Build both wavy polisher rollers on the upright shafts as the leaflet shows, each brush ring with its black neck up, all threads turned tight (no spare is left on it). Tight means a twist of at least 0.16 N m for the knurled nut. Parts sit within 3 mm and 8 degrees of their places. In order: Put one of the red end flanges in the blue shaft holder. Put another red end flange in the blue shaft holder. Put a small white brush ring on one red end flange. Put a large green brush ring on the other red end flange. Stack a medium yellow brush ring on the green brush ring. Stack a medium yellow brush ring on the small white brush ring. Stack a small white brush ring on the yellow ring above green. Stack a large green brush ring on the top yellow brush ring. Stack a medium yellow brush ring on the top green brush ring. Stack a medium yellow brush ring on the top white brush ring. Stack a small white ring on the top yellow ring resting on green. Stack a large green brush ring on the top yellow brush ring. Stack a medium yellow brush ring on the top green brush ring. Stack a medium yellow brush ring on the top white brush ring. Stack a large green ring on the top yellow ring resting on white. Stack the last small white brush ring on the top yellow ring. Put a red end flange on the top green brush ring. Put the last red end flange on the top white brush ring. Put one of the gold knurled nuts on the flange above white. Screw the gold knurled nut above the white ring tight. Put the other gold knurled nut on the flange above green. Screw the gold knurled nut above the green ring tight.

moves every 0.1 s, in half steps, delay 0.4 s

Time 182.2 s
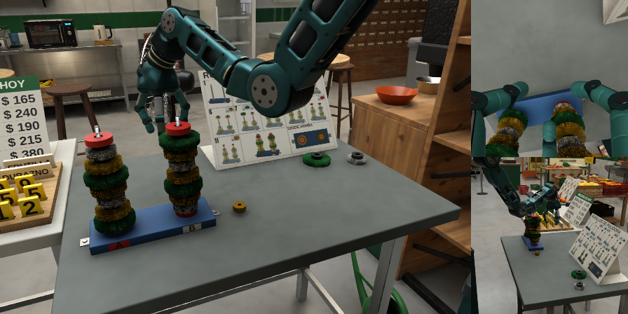C525 R455568442500600499592499462060t500462652i533519653m466519653e519533394

hold
hold
R498498501
B501500500
B509500500
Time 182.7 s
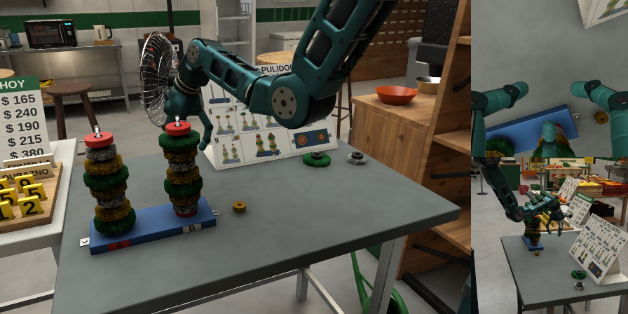C525 R468583449500600499587500450060t500462652i533519653m466519653e526537392

B524500500
B539500500
B549500499
B551500499
B547500499
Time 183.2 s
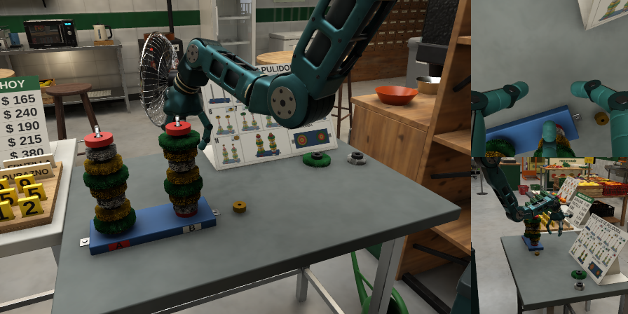C525 R466583450500600500587500450060t500462652i533519653m466519653e525537393

B536500500
B519500500
hold
hold
hold
